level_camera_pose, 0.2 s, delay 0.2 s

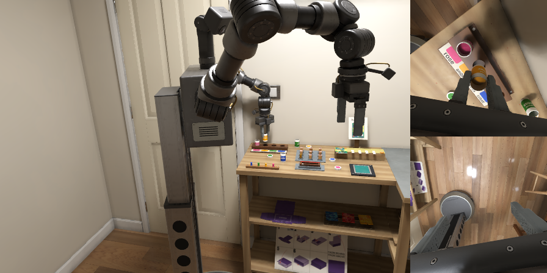R 365 277 834, 0 100 0, -5 0 -100, 110. L 323 665 1920, 0 100 0, 90 0 44, 27. Base. Camera 1611, -3 32 95, 100 8 0
R591569459500600500495500400110 L581666730500600500590500544027 B500500500

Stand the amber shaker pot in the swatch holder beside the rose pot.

L581672730500600500590500544024
